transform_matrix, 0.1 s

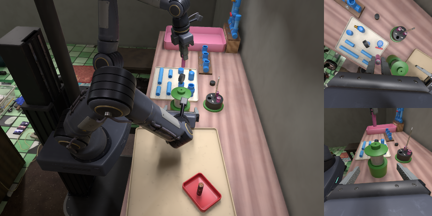R 405 8 937, 0 93 -37, 100 0 0, 110. L 403 228 1056, 15 9 -98, 51 -86 0, 16. Base. Camera 398 -681 1587, -7 73 -68, 99 11 0
right matrix: -0.004 1.000 0.002 0.405 0.372 0.000 0.928 0.008 0.928 0.004 -0.372 0.937; gripper: 0.110
left matrix: 0.848 0.508 0.152 0.403 0.500 -0.862 0.088 0.228 0.176 0.001 -0.984 1.056; gripper: 0.016
base: 0.000 0.000 0.000

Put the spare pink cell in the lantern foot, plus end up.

right matrix: -0.004 1.000 0.002 0.404 0.372 -0.001 0.928 0.008 0.928 0.004 -0.372 0.916
left matrix: 0.849 0.507 0.151 0.429 0.500 -0.862 0.088 0.213 0.174 0.001 -0.985 1.032; gripper: 0.010
